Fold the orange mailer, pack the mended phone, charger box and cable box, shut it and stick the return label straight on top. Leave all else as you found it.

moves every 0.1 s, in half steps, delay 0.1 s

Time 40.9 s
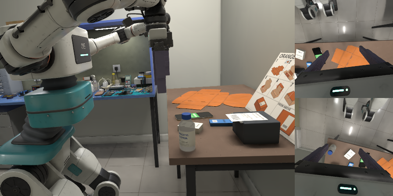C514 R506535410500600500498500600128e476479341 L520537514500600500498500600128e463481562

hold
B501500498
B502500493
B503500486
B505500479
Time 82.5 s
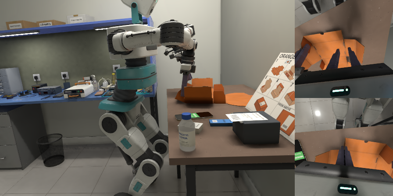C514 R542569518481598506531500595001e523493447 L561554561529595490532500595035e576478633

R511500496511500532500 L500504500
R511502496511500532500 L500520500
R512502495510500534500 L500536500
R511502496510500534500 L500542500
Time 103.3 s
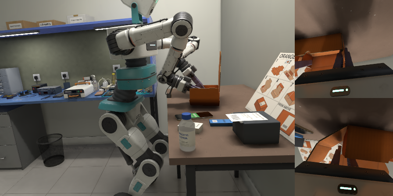C514 R576568496587541472531500595021e536483471 L581572544559579481531500595007e580500618

R503426499499500502500
R499442502505500518500
R496474504512500535500
R495488506514500543500
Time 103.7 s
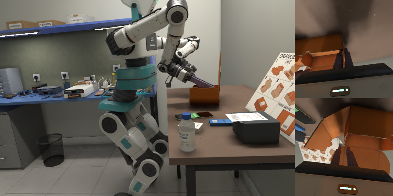C514 R576557496582550473531500595021e531469467 L581572544559579481531500595007e580500618

R491490509515500546478
R490488511515500546500e443462454
R489490513515500546500e454482457
R489492513515500546500
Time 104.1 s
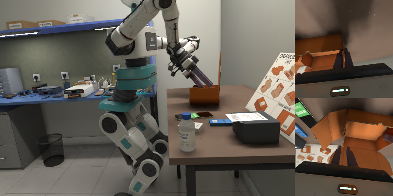C514 R575554498563574478532501595021e518456457 L581572544559579481531500595007e580500618

R490490515515500546500
R492490521515498546500
R495492529515498541500
R507496557513498531500
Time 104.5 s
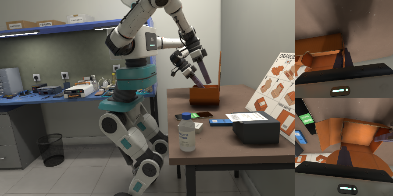C514 R573551502531595490531500595000e514454453 L581572544559579481531500595007e580500618

R522500587512500521500
R529506599512500517500
R531506598512498513500e554526567
R532506597512498513500e549528571
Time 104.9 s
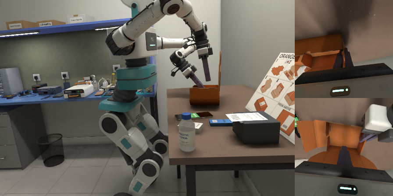C514 R577551518515599498531497595000e524460463 L581572544559579481531500595007e580500618

R533510595512500513500
R526532578509500509500
R520552555506500505500
R511546528504500502500
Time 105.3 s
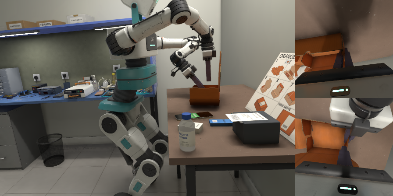C514 R584557540505600507531492595000e534468478 L581572544559579481531500595007e580500618

R504530506
R499520497
R498522495500500500500
R499530493 L500502500
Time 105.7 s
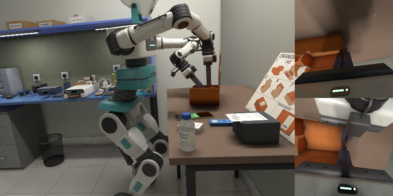C514 R585562542505600508531491595000e537473481 L581572544559578481531500595007e580500618

R499536493 L501504503
R500540491 L504506506501500503500
R500542491 L504506509504500502510
R498544490 L505506512509500500508
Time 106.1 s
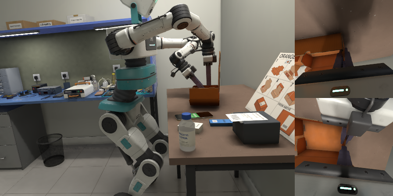C514 R585562542505599509531490595000e537473480 L581572544559578481531500595007e580500618

L506506514514498498500
L506506514512498499500
R500540491
hold
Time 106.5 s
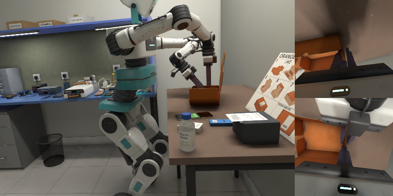C514 R585563542504599509531490595000e537474480 L581573545560578485531494595017e580500616

hold
hold
R500494491496500500540
R498454486496500500540e488464496 L504500506502498501483
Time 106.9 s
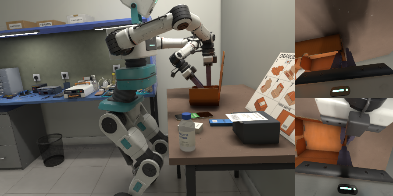C514 R585563542504599509531490595000e537474480 L581573545560578485531494595017e580500616

R487436460495500497540 L498498495495500502500
R470450425493500496540 L493500487491500504500
R466470407492500498540 L496500489494500504500
R464478402489500499531
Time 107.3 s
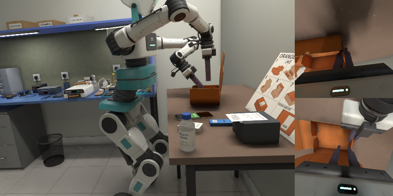C514 R581552530506600505531494595040e532466473 L581573544558579481531500595008e580500618

R462482401489500499500e452472436 L500500500
R462484401494500499500e446476433
R463488403502500496500
R464492406511502492500
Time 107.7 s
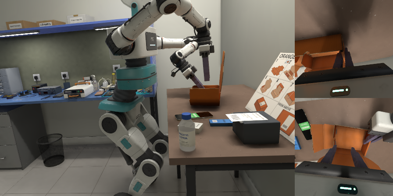C514 R572548508508600500531498595060e521460457 L581573544558579481531500595008e580500618

R466494407516502490500
R466494407518500491500
R465496409518500491500e389536422
R465496409516500490500
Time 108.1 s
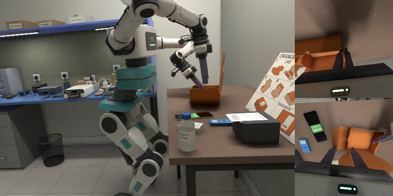C514 R565546488515598513530483594060e500465435 L581573544558579481531500595008e580500618

R465494409516502490500
R468500412515502492500
R480534445509500496500
R495568484503500499500e490524493
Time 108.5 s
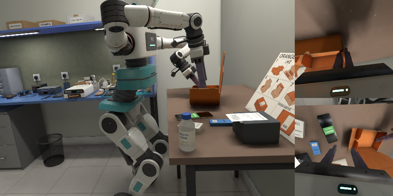C514 R557547469523594525529469590060e475476423 L581573544558579481531500595008e580500618

R502584501e514514498
R504576506
R510530534502504492500
R522480564502506483500
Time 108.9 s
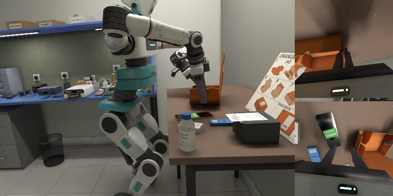C514 R558563470523594525529468590060e475481422 L581573544558579481531500595008e580500618

R524466577501506480500
R524480577503506481500e529482510
R525498575506506483500e538484512
R522508572505506485500
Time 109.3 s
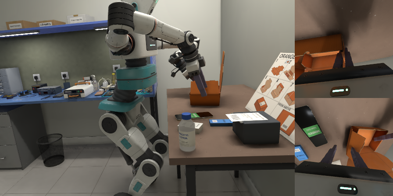C514 R563558486538589525529463588060e480478423 L581573544558579481531500595008e580500618

R520518563504506487500
R516524553504504487491
R509516536502504487500
R505506522499504488482
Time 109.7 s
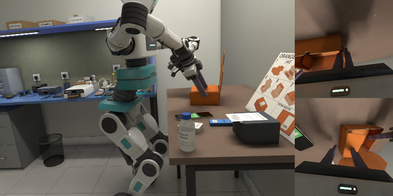C514 R567561499548584526528457586060e490479426 L581573544558579481531500595008e580500618

R503506513489506490500
R503506508482506496500
R503502508486502497500
R501504503
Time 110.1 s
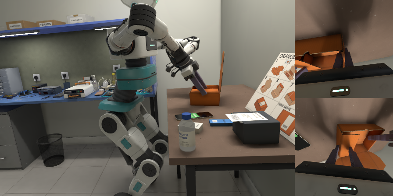C514 R568562502555582517529462588042e496480428 L581573544559579481531500595008e580500618

hold
R500504500499500502500
hold
hold
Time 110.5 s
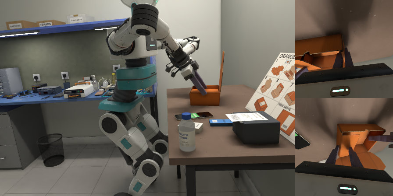C514 R568562502555582516528464589042e498480429 L581573544559579481531500595008e580501618

R499514497486502502497
R499526497469504500492
R499534497462504499500
R497538492462504499485e582502563
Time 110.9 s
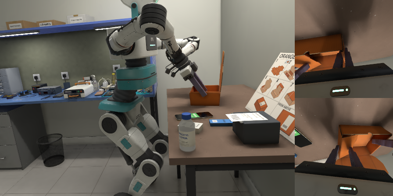C514 R568565502556583502530477593039e506479434 L581573544559579481531500595008e580501618

R495542493468502497500e571512560
R496542494474500494496e557522551
R496528489482500496500e531520527
R494518486492500503490e506510505
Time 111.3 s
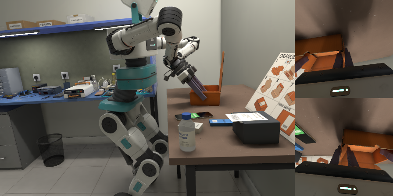C514 R567571501560578483530497595025e521481446 L581573544559579481531499595008e580500618

R494514486497502505475e497504496
Re497502496
hold
hold
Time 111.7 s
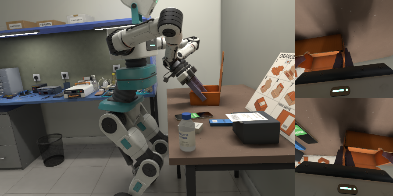C514 R567572499559578481531499595008e522482447 L581573544559579481531499595008e580501618

hold
hold
hold
R500502500 L499500497499500502514
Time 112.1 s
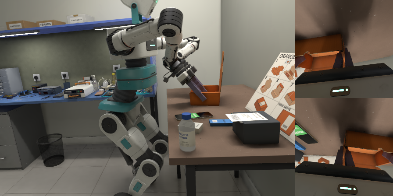C514 R567572499559578481531500595007e522482447 L581573544559579481531499595008e580501618

R500498500
hold
R502498501 L499492497
R502498501 L499456497
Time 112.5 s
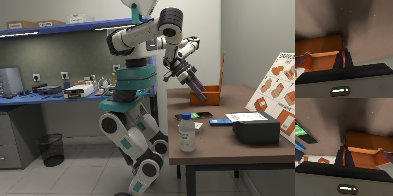C514 R566572500559579481531500595007e522482447 L581573544558579481531500595016e580501618

L500422500
L504422497504498511500
L508440493507498521500
L511458487511500532500
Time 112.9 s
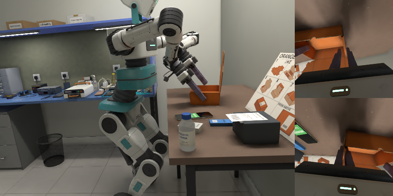C514 R567571500558579481531500595007e522481447 L581558543554582483531500595022e580492620

L509472482513500540478
L502478470511500541500
L494484454508502538500
L485492432506502528500
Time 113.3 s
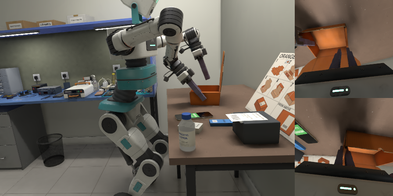C514 R567571500558579481531500595007e522481447 L582551538528596490531501595022e580487619

L474502413501500521500
L471506405498500517500
L471506405499500515500
L469506406499500515500
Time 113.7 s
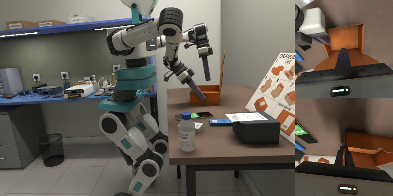C514 R567571500558579481531500595007e522481447 L577552519511599492531504595000e579488601

L471510410497500514500
L478532427496502512500
L484552447497500510500
L494546472
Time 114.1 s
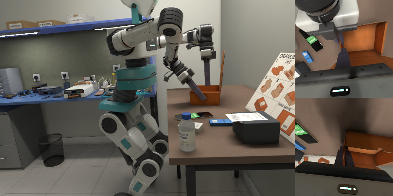C514 R567571499558579481531500595007e522481447 L571557501500600492531508595000e575492583

L499530493
L501522503
L502522505
R501502498 L504528506
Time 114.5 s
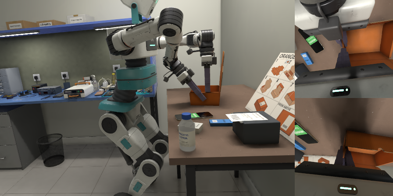C514 R567572500559578480531500595007e522482447 L570562498499600491530509595000e573496580

R500504496 L505536507
R499506493499500502500 L505538507
R496506489496500503510 L505540507
R496506487493500505508 L507542508
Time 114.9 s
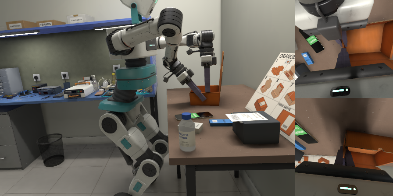C514 R566572500559578480531501595007e522482447 L570562498498599489530511595000e574496580

R495506484488500505500 L506544510
hold
hold
R498500490496502503500 L505538507
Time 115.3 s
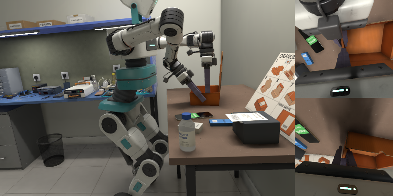C514 R566573499558578477530505595017e523482449 L570563499498599489530511595000e574497581

hold
hold
R501502498500500500500
hold
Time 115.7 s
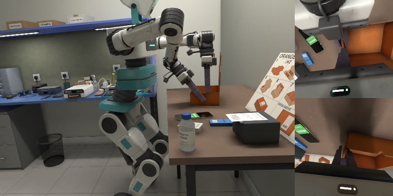C514 R566573499558578477530506595016e524482449 L570563499498599489530511595000e574497581

R502502496
hold
R503502499500500500500
hold
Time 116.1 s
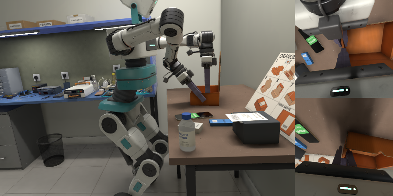C514 R566573499558578477530506595016e524482449 L570563499498599489530511595000e574497581

hold
hold
R501502498500500500509 L505532507505500498530
L505500507
R502498496499500502500 L504468513
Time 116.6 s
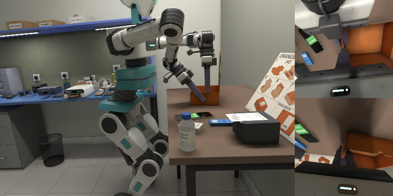C514 R566573499559578477530505595017e524482449 L570563499498599490530510595000e574497580

R498474495498502504500 L497454546501494498500
R496448494 L491460585500488500500
R498440495 L490472600501484503500
R498442495499500502540 L492476601503484504500
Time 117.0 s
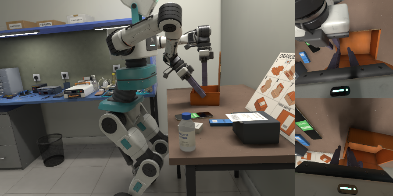C514 R566565498557578476531506595024e522478448 L569555512499600491524509597030e577492590

R486440484503494513540 L496478603504480504500
R472442471507488521539 L502480604504474506500
R461464447509486527500 L510480601503462508500
R455488429509486527500 L520484599503450513500
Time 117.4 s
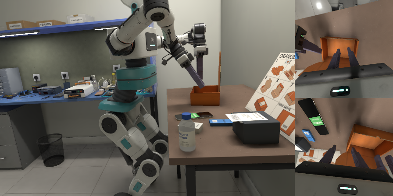C514 R562552492549585482524506597064e509468440 L569550534497600492506509599030e580491611

R453502419507486526500 L527486598502446514500
R454506417506486528500 L529486599503444513500
R455506415506486528500e407528467 L531486598503444513500
R456512418505486527500e424526478 L535484591503442513500
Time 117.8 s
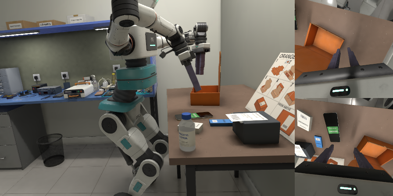C514 R553552477534593491514504599084e483472426 L574547553492599490470507595030e577491634

R459536430503484530500 L548476573500440513500
R467562445504482533500 L564470550498438513500
R479582470502484532500e537530498 L581466518496438512500e493484510
R489586490502486528500e556526503 L590462489496442509500
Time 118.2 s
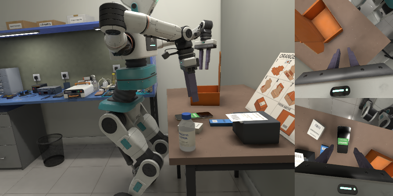C514 R543562461510599500500500600084e473478422 L587541570488598483426502567030e571491650

R496556500501492516500 L592460477496446509500
L581464476494452508500
R500500500498500499500 L550476485496468503500
L521492493
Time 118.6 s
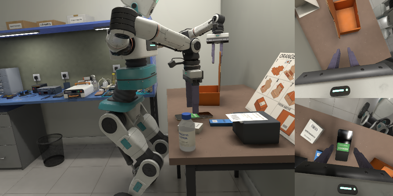C514 R542572461500600500495500600084e481482423 L605532565488596474406498534030e573487644

L506500496501498498500
hold
hold
R503516499
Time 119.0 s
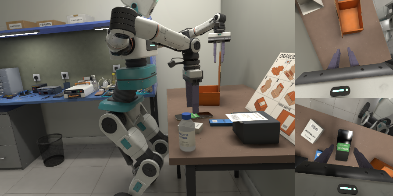C514 R542572460500600500495500600084e481482423 L607532565490596475405498531030e574486642

R505532498
R504532497
R500524500500500500493
R500516500
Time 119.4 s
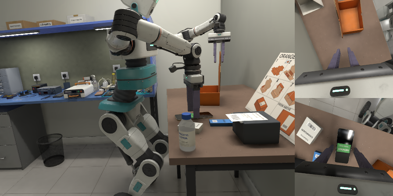C514 R543577460500600500495500600084e483483423 L607532565490596475405498531030e574486642

R500508500
hold
R500502500
R500500500500500500493
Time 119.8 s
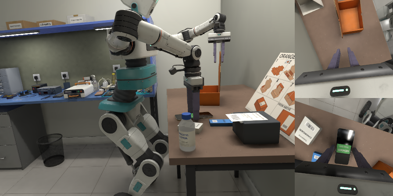C514 R543579460500600500495500600077e484484423 L607532565490596475405498531030e574486642

R500500500
R502500501500500500493
hold
R500500500500500500493
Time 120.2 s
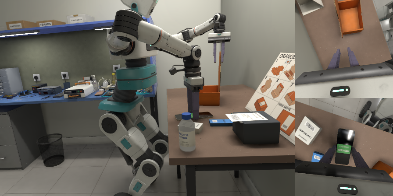C514 R543579460500600500495500600066e484484423 L607532565490596475405498531030e574486642

hold
R500498500
R500480500500500500504
R500458500500504500500
R500430500501526498500
R503408504503552499500e479470501
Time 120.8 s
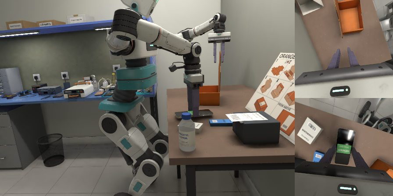C514 R543575460500600500496500600065e482483423 L607532565490596475405498531030e574486642

R505408516502564501500e495462506
R513424533502566501500e514462512
R525452557503566499500e539464520
R533476577503564499500e562466529
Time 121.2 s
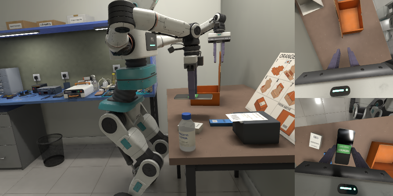C514 R545556464501600501540499592066e481476424 L607532565490596475405498531030e574486642

R538492590503564499500e575468537
R540496594501564498500
R540500596502562496500
R538502595504562497500
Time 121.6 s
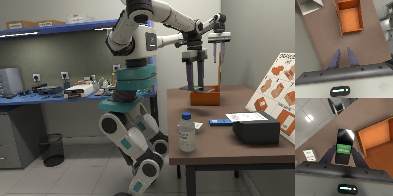C514 R553553483502600501579498562066e497468433 L607532565490596475405498531030e574487642

R538504595504562497500e573476563
R540506596502562496500e571476573
R539506593500564496500e567482580
R535508591502564496500e560488581
